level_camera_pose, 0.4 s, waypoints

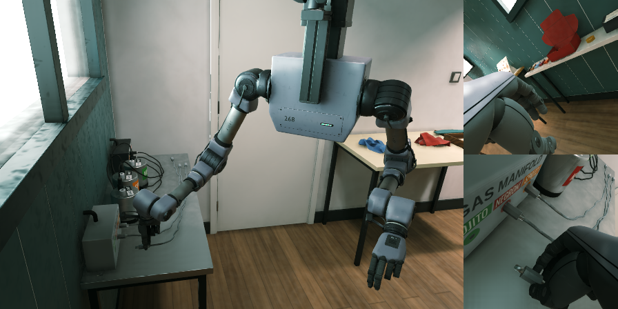R -304 815 1055, 3 97 -26, -19 26 95, 10, tips 14 33 124, 22 61 125, 5 56 125, -12 43 56, -28 40 50. L 418 677 739, -15 95 -28, 55 32 77, 34, tips 15 -23 124, 23 -72 125, 5 -72 125, -11 -40 66, -27 -38 60. Base. Camera 878, 1 38 92, 100 -3 0
R424704514503597474481526595010t500500500i500500500m500500500r500500500l500500500 L605669435485595472555532577034t500500500i500500500m500500500r500500500l500500500 B500500500

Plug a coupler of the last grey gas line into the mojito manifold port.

R411703511503597474483526595000t504529488i499484494m500487493 L604669435485595472555532578034
